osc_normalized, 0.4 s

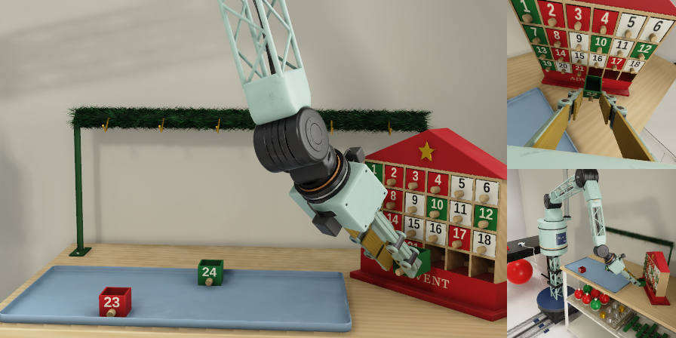R 991 -32 91, 55 51 -66, 68 -74 -1, 43. Base. Camera 796 -1362 448, -4 99 -15, 100 4 1

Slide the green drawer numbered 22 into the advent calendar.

[0.085, 0.068, -0.013, 0.006, 0.004, -0.008, 0.62, 0.000, 0.000, 0.000]
